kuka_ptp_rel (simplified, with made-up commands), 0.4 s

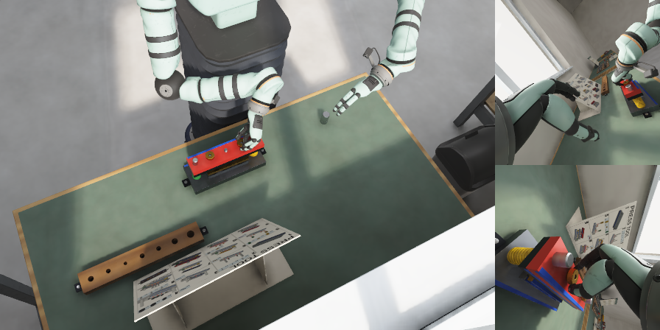R joints 25 15 -51 104 51 -162 117, 379 -155 123, -14 -56 -82, 97 -24 0, 12, tips 4 22 103, 13 55 105, 5 37 52. L joints 44 61 -54 97 144 -42 -48, 456 125 254, 0 -53 -85, -37 79 -49, 69, tips 13 2 105, 20 -80 105, 5 -81 105. Torso joints 426. Base. Camera 928 -456 1229, -38 23 -89, 44 90 4

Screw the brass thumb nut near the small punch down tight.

R: PTP_REL {A1 -0.08, A2 0.06, A3 0.03, A4 0.12, A5 -0.06, A6 0.03, A7 -0.05}
R: GRIP(27.1)
R: SET_thumb({thumb_x 6.8, thumb_y -12.1, thumb_z 1.4})
R: SET_index({index_x 0.0, index_y 14.2, index_z 0.5})
R: SET_middle({middle_x 0.0, middle_y -0.1, middle_z 5.0})
L: PTP_REL {A1 0.04, A2 0.03, A3 -0.06, A4 0.13, A5 -0.12, A6 0.13, A7 0.08}
L: GRIP(69.3)
